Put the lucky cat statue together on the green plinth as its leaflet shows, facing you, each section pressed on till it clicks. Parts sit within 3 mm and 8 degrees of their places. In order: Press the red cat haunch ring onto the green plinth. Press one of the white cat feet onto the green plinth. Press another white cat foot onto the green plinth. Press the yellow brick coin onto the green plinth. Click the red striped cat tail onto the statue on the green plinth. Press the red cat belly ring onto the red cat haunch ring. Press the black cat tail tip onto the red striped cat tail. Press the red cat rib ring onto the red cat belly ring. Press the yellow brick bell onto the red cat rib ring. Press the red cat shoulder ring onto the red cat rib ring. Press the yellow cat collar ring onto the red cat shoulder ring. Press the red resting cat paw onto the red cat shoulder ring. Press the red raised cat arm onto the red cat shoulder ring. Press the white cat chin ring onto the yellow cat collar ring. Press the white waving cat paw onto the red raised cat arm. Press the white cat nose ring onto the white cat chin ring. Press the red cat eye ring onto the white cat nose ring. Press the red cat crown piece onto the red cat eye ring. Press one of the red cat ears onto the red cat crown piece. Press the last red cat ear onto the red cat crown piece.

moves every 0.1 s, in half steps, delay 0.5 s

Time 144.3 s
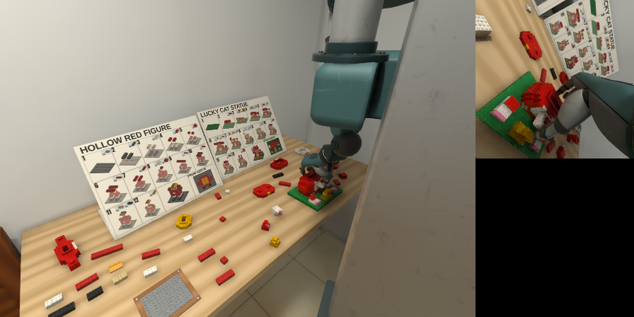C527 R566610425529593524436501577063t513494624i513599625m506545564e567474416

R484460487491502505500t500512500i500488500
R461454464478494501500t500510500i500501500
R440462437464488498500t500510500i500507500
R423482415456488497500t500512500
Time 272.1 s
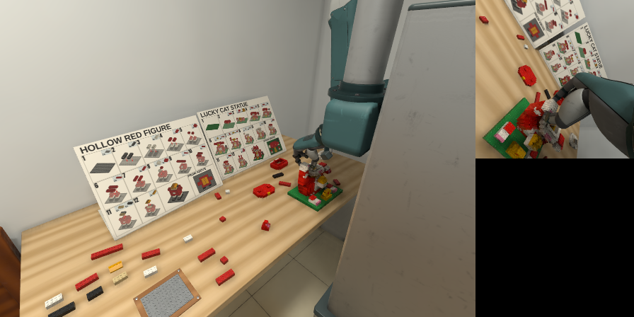C527 R553591417518596522429497571014t515527624i515567625m507545564e563452396

R503520499
R503520499t504532488
Rt504531488m500500499
hold
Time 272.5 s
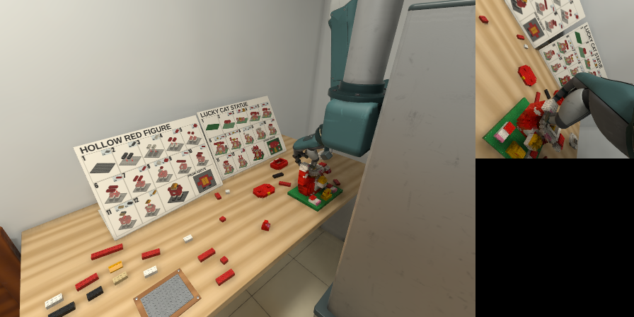C527 R553591417518596523429497571014t515527624i515567625m507545564e563453396

hold
R501508498
R501498498t503524492i504474491
R500498500t501508498i501491498
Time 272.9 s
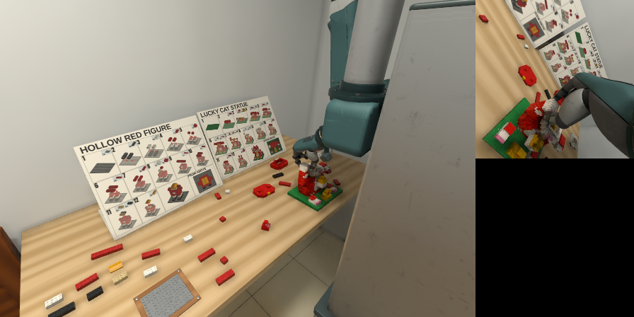C527 R553592417518596523429496571012t515529624i515566625m507545563e563454397

R501498498t500499500i500501500
R501498498t499497500i500503500
Rt500495500i501504500
Rt500491500i500506499m500499505
Rt500493500i500506499m500498507
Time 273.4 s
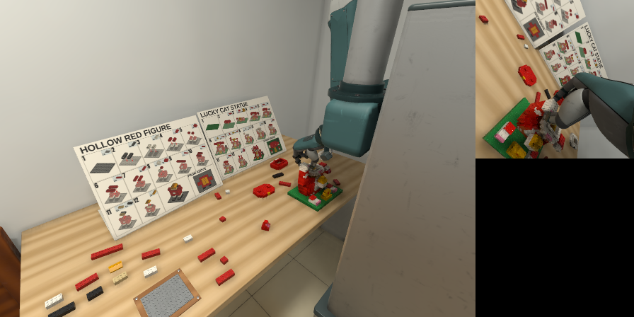C527 R553591417519596522429497571013t515528624i515567626m507545563e563453396

R500498500i500503500m500499509
hold
Rm500501504
Rm500501503
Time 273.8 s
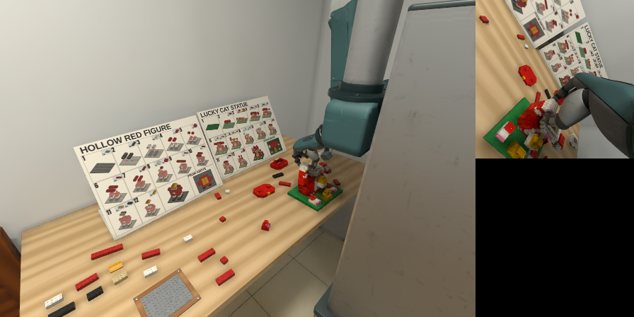C527 R554591417519596522429497571020t515523624i515572626m507544563e563452396

R501486503t501488501i500512500
R504462506t501480501i500520500
R519454532501506498500
R541468567502512496500
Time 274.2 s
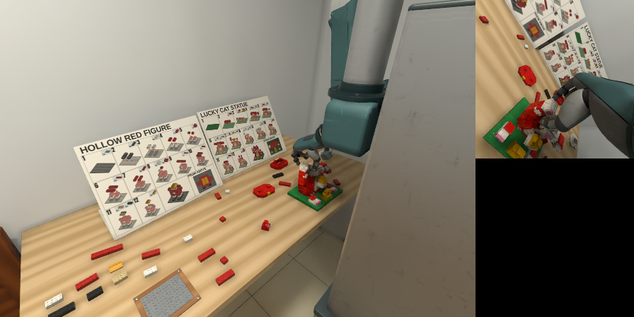C527 R554591417519596522429497571026t514519624i515575625m507543572e563452396

R559494601502516494500
R568514616504518495500
R570526617505516493500
R571532615505514493500
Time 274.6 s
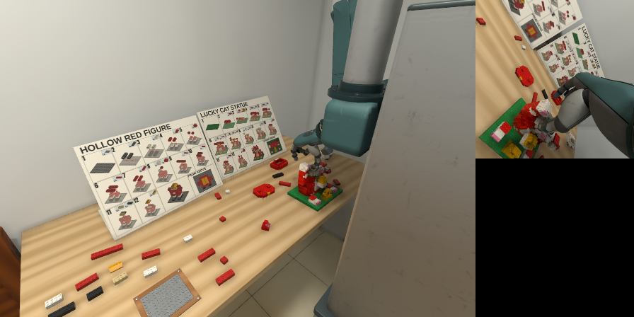C527 R555585420519595522430497572051t515502625i515592626m507544574e566446394

R571536615505512493500
R573540616505512493500
R571542615503510493500
R570544612503508493500
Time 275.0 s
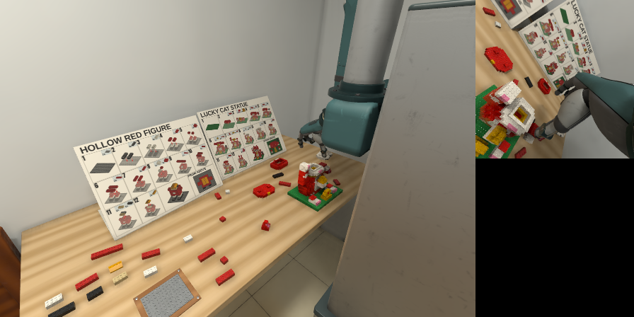C527 R567586441525594522439498579056t515498625i515595626m507544574e577448399

R566546611505506493500
R566552611505506493500
R564556605503504493500
R560562599502504494500
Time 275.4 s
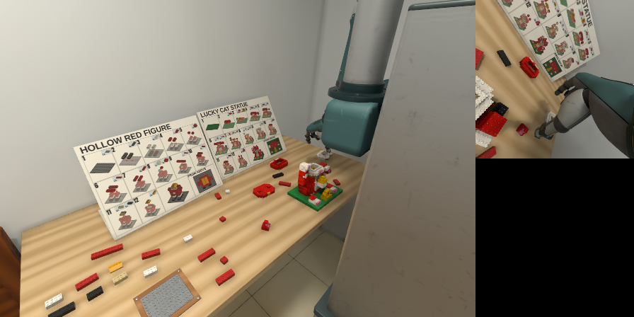C527 R581594465531592521446499584056t515498625i515595626m507544574e586460406

R548566581504502495500
R532566553503502497500
R515550526
R504526510503500499500
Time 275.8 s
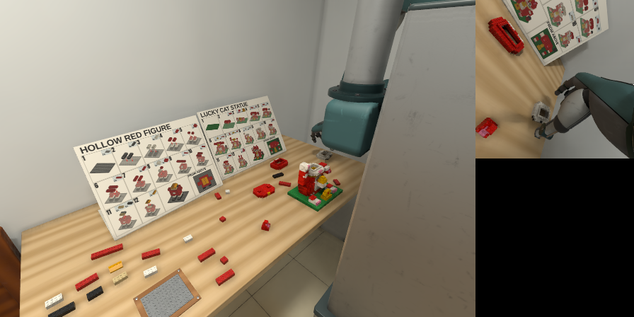C527 R594604487537591521449500586056t515498625i515595626m507544574e594478410

hold
hold
hold
hold
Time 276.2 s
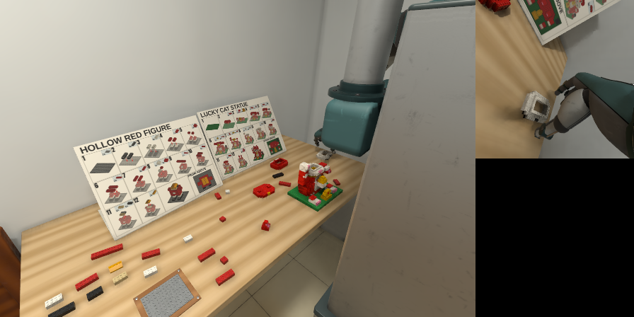C527 R602616500539590521451501587056t515498625i515595626m507544574e597498410

R500514500
R500526500t500503500i500496500
R498530499
R498522499t500503500
R498512499t499500500
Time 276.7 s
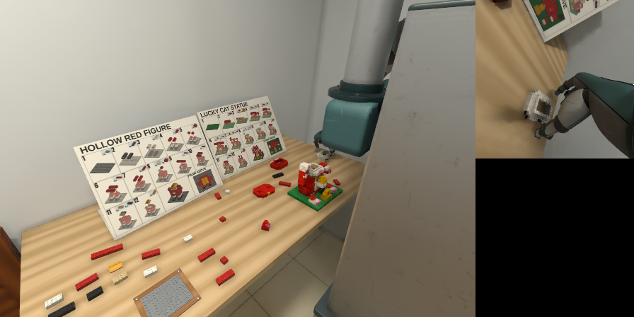C527 R602617500539589522451500587056t515498625i515595626m507544574e597500410

Rt500503500i500496500m500500498
R500500500t499500500i500498500m500499500
Rt500503500i500497500m500499498
Rt500503500i500495500m500500501
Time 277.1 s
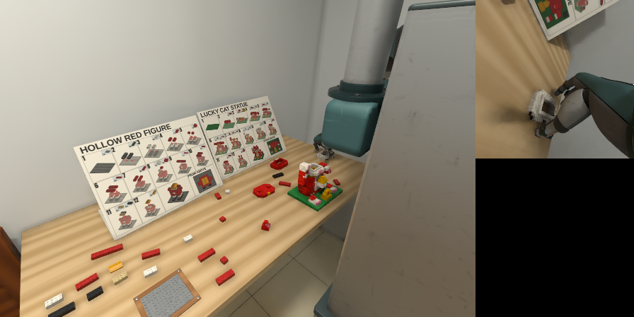C527 R602622500539589522451500587052t516501625i515591626m507544574e597506409

hold
Rt500503500i500495500
Rt500503500i500495500
Rt500499500i499500500
Rt500502500i500497500m500500499
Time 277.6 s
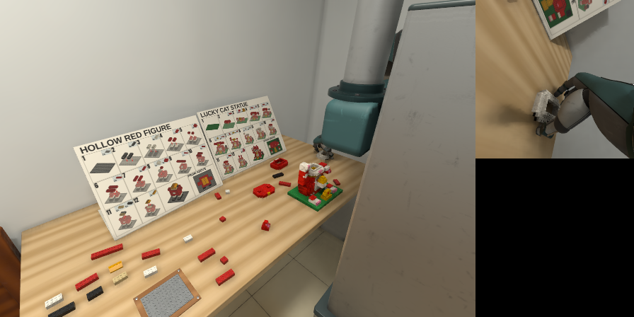C527 R602623500539589522451500587048t515503625i515588626m507543573e597507409

Rm500500497
Rt500503500
Rt500503500i500497500m500500497
Ri500496500m500500497
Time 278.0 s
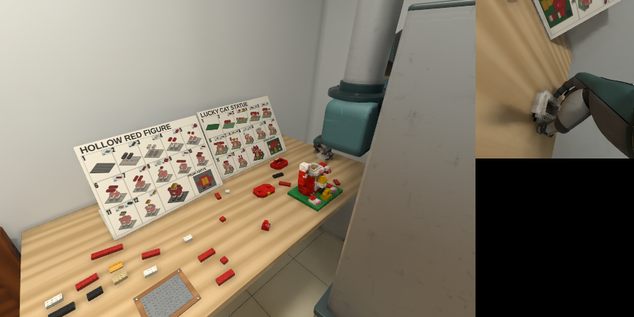C527 R602623500539589522451500587043t515505625i515583626m507544574e597507409

hold
Rt500503500m500500498
R500500500499502502500
R502498501495512511500t500504500
R505498504489524521500
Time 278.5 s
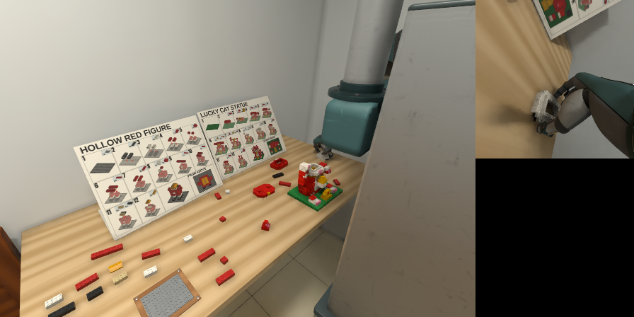C527 R602623500539589522451500587043t515506625i515582626m507544570e597507409

R507498505488534528500
R507498505489538530500
R506498502491540531500
R506498502493540532500
R504500502495536528500
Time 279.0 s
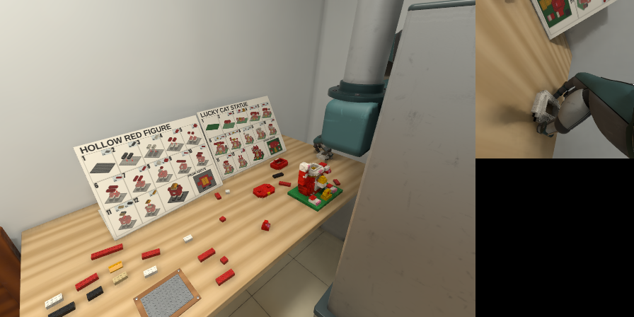C527 R602623500536591518455500589043t515506625i515582626m507544568e598507408

R504500502497530523500
R504500500499518513500
hold
hold
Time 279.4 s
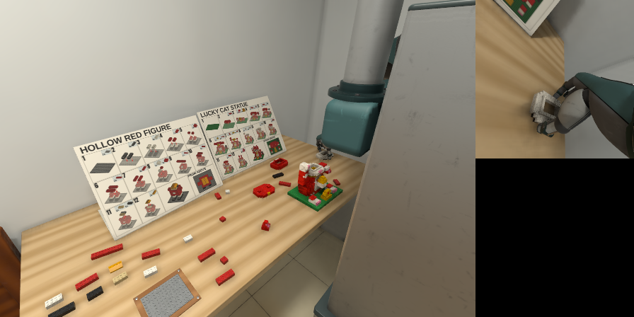C527 R602623501518598504481500598043t515506625i515582626m507544568e599509408

R500500500
Rt499503500
Rt500501500i500499500
Rt500499500i500501500
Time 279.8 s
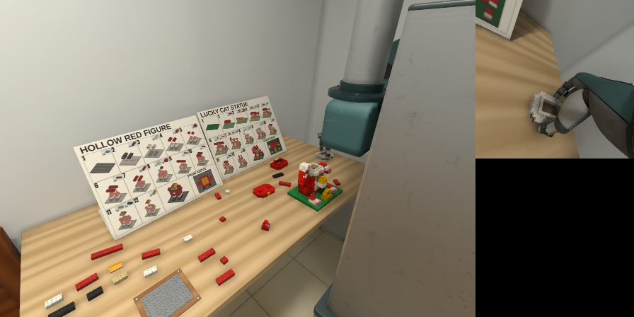C527 R602623501505600500499500600042t515506625i515582626m507544568e600510408

Rt500497500i500504500
Rt500495500i500505500
Rt500494500i500508500m500500503
Rt500499500m500500504
Rm500500505
Rt500502500
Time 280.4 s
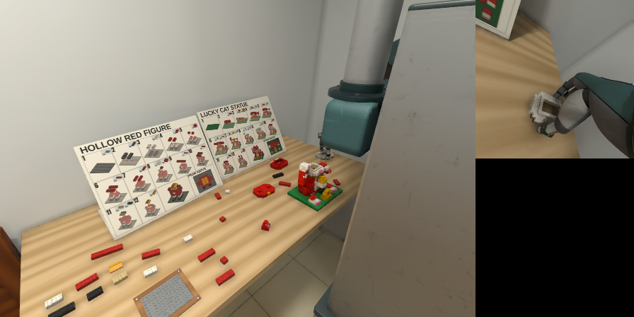C527 R603623501505600500499500600044t515505625i515584626m507544568e600510408

hold
hold
R498482499502492494500t500499500
R496466498503482488500
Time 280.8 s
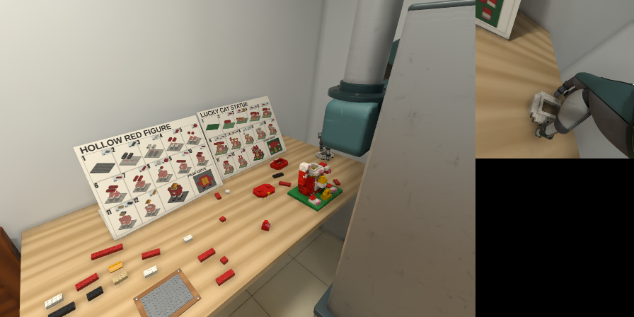C527 R603623501506600500499500600052t515501625i515591626m507544572e600510408

R494464498506466476500
R493480495506454466500
R493496495506456466500
R494504498505466472500
R499506497503480484500
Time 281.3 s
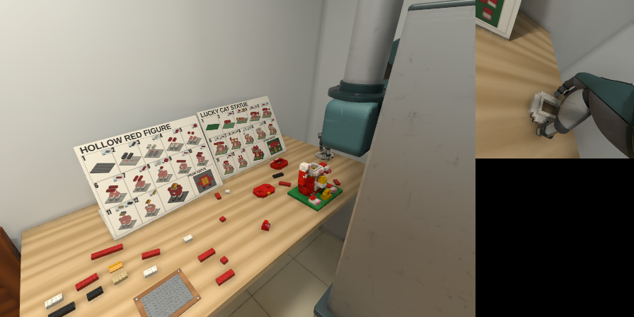C527 R602621501508600501495499600051t515502625i515592626m507544574e600505409

hold
hold
R500500500
R500502500
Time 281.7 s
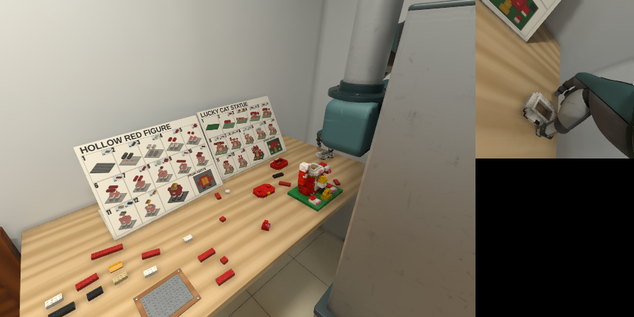C527 R602617500528595511467499594052t515501625i515592626m507544574e598501410

R501508498498506506500
R502516496496510509500t500504500i500496500
R501524498
R500526500501504503500
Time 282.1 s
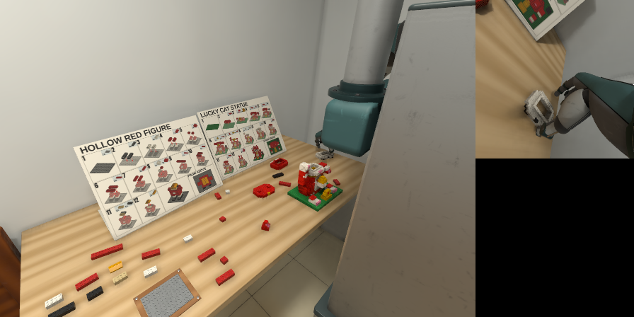C527 R602618500532594513461500592052t515501625i515592626m507544574e598501410

R501518498t500502500i500498500
Rt500503500i500497500m500500498
R500500500500500500500t500501500i500499500m499500500
Rt500503500i500497500m500500498
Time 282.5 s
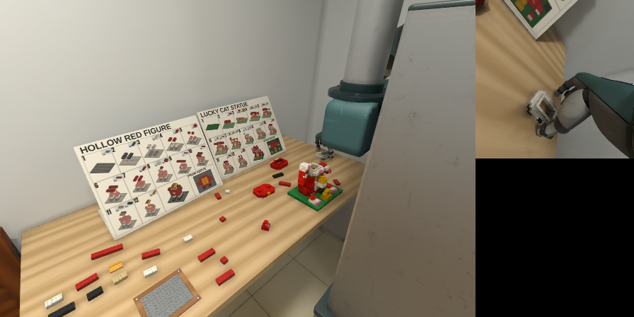C527 R602621500529595510466500594048t515504625i515589626m507544574e598505409

Rt500504500i500496500m500500502
hold
Rt500503500i500496500
Rt500503500i500495500
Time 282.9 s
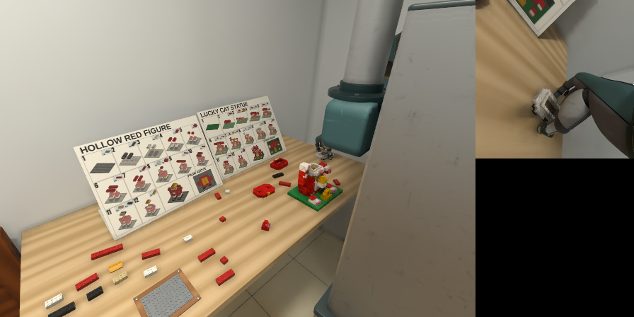C527 R602623500528595510466500594044t515506625i515586626m506544573e598507408

Rt500499500i500499500
Rt500503500i500497500m500500498
Rm500500497
Rt501505500
Ri501496500m500500497
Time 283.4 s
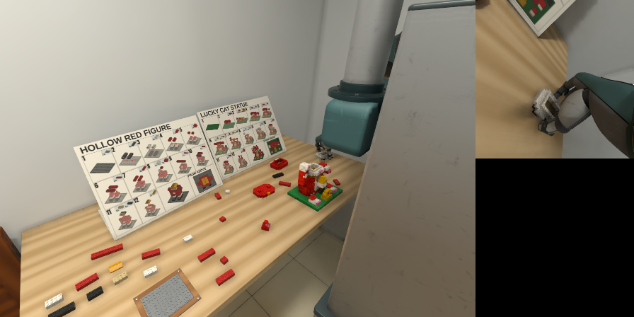C527 R602623500528595510466500594039t515509625i515582626m506544575e598507408

Rm500500497
Rt500504500m500500497
hold
R500496500t500506500i500495500
R500482500t500511499i500489499m500500499
R499466497t501517498i501483497m500500498
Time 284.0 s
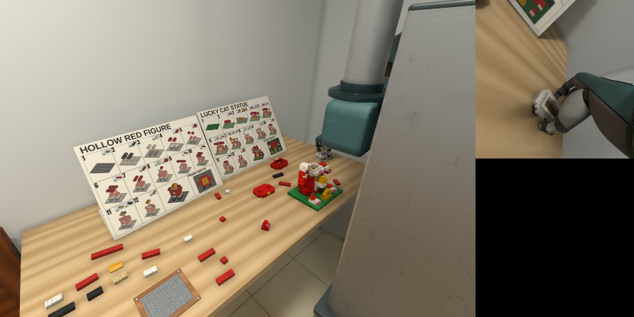C527 R602623500528595510466500594038t515510625i515581626m506544571e598507408

R493450482500498500500t501518498m500500497
R481440462500496500500t501519498i502482497m500500497
R465432435498494499500m500500497
R453432411498492499500
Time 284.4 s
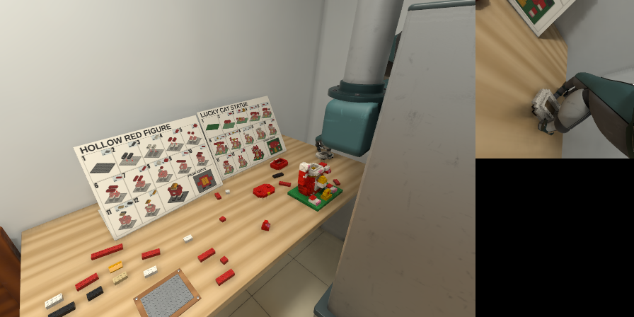C527 R602622500528595510466500594037t515510625i515581626m506544568e598506409

R445438394498490499500
R441446388498488499500m500501499
R440452385498488499500
R440454385498486499500
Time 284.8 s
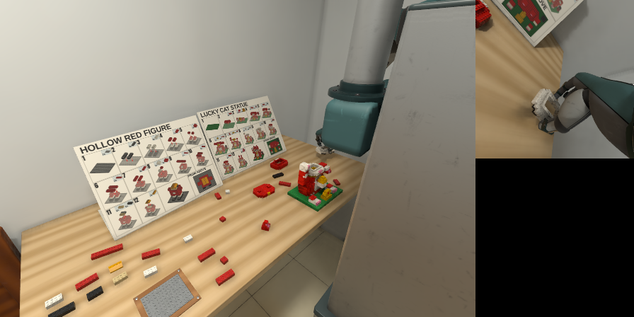C527 R598610493528595511464499593037t515511625i515580625m506544565e597487411

R439458383498486499500
R437460382498484499500
R437466382498482499500
R436472384498480499500
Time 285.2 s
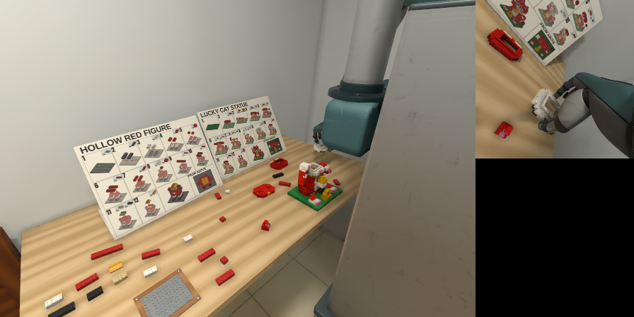C527 R587598471528595514457499590037t515511625i515580625m506545563e590465408

R441486393498482499500
R451500410497484501500
R466522438498488499500
R478534465498492499500
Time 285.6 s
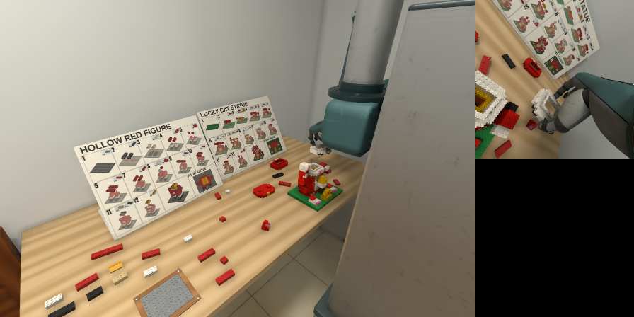C527 R575590448526595517447500585037t515511625i515580625m506545563e582452402

R489526485
R496510494
hold
hold
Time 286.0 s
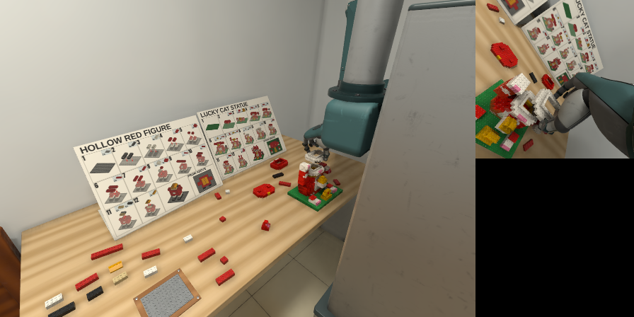C527 R566589430524595519437500578037t515511625i515580625m506545563e574450399

R498504499
R499510502497502501500
R499510502
R500508500
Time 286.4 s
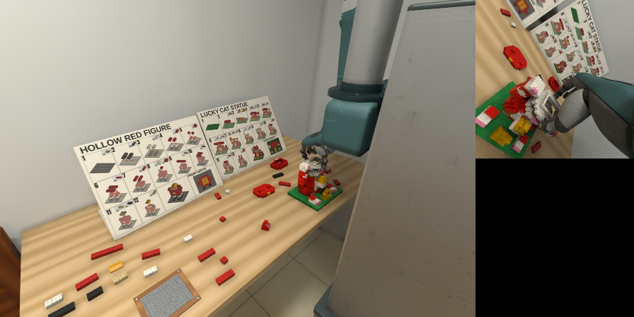C527 R564593428524595519436501577037t515511625i515580625m506545563e572453400

R501508498
R500508500
R500506500
R500506500
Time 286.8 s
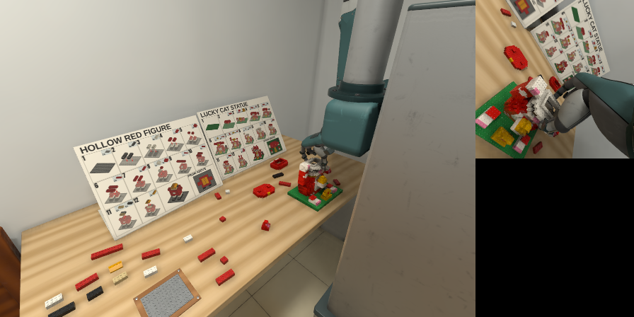C527 R564594428524595518437501578037t515511625i515580625m506545563e572454400

R501506498
R501504498
hold
hold
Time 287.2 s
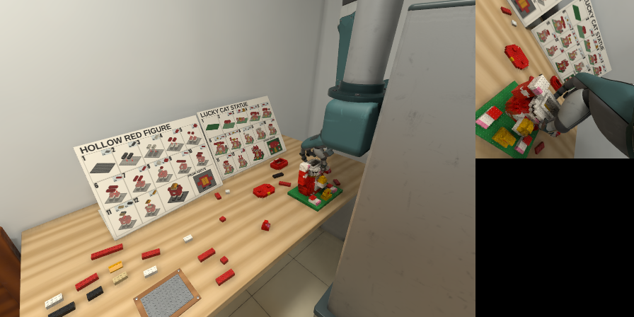C527 R564596428524595518437501578037t515511625i515580625m506545563e572456401

R501508498t502528495i502474495
R501512498t503535492i503467492
R500518500t504535492i504466491
R502524501t505536492i505465491
R502524501t504536492
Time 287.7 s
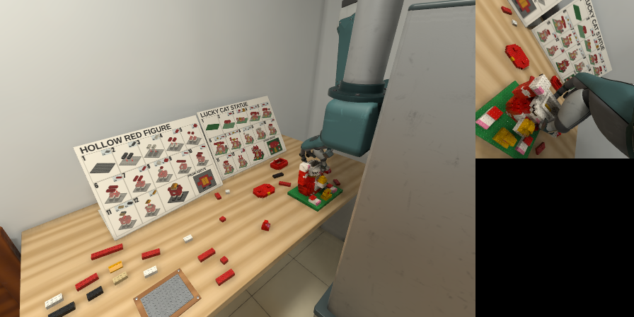C527 R564596428524595518437501578037t515511625i515580625m506545563e572456401

hold
hold
R501508498
R501498498t503527495i503473494
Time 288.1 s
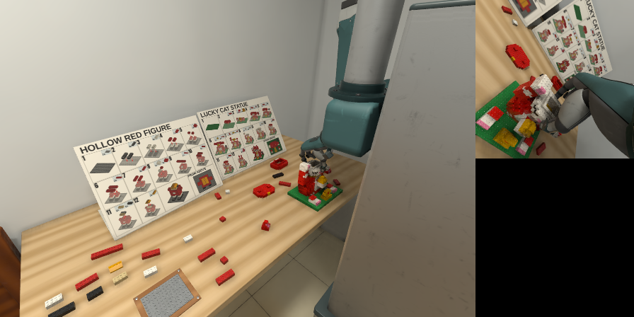C527 R564597428524595519437501578036t513512624i514580625m506545563e572458402

R500496500t501509499i501490499
R500496500t499499500i499501500
Rt499497500i500503500
Rt499495500i500505500
Rt500492500i500509500m500499505
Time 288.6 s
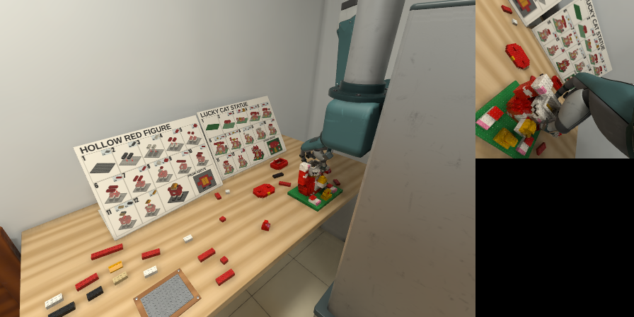C527 R564597428524595518437501578036t514512624i515580625m506545563e572457401

Rt501494500m500498507
Rt501497500i500504500m500498508
Rt501500500m500500506
R500496500t501498500i501502500
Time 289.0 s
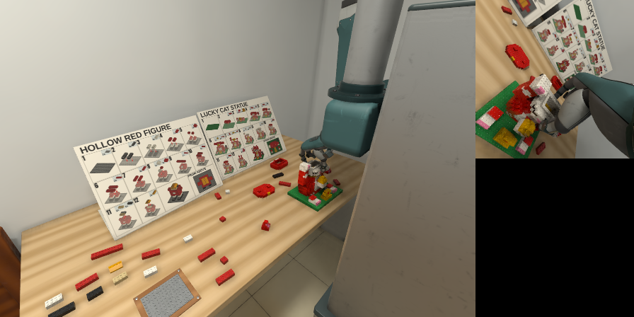C527 R564597428524595518437501578040t514509624i515583625m506545563e572457401

R500476500m500501502
R497456507
R484456539503498499500m500500501
R471472574503496499500
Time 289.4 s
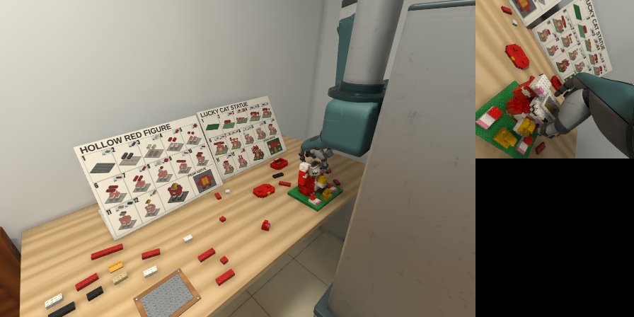C527 R564596428524595518437501578049t515503624i515590625m506543571e572457401

R460500598503494499500
R457524606501494498500
R455540607503494499500
R456544605503496499500
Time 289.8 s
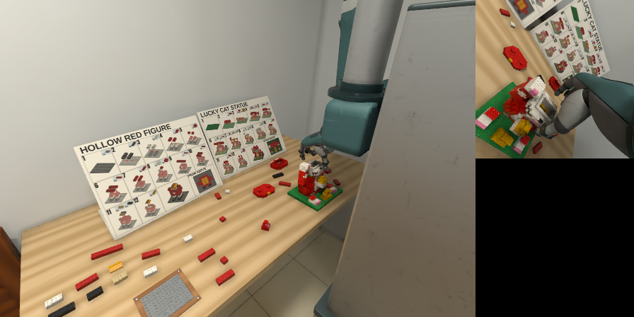C527 R564591429524595518437501577052t515501624i515592625m506544573e572450399

R456550603503496499500
R457556601503496499500
R461564592504496500500
R465570577504496500500
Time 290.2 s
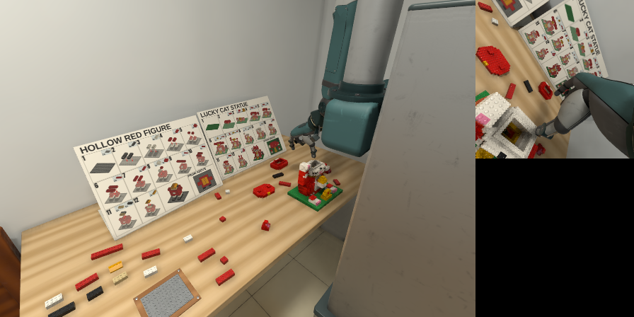C527 R556592449525595520434501575052t515501624i516592625m506544574e570456401

R476568551
R486560529
R493538510
hold
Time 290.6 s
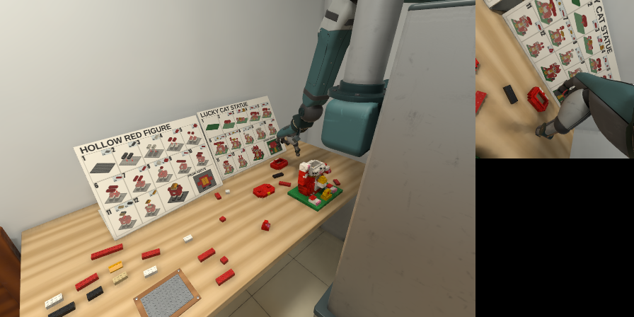C527 R547603470525594522432501573052t515501624i516592625m506544574e568474405

hold
hold
R500514500
R500528500t500505500i500495500
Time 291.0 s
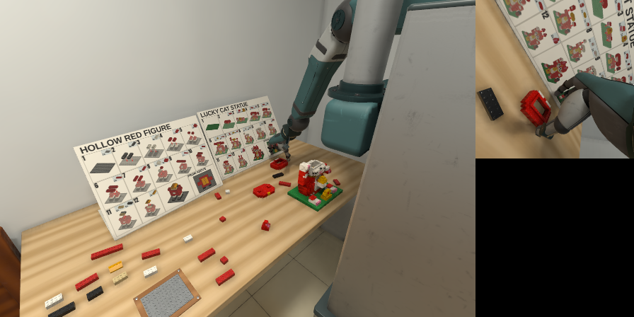C527 R543616480525594523431501572052t515501624i516592625m506544574e567490406

R501532498t500504500m500500499
R500526500t500504500m500500501
R500514500t500504500i500496500m500500499
Rt500501500i499500500m500500501
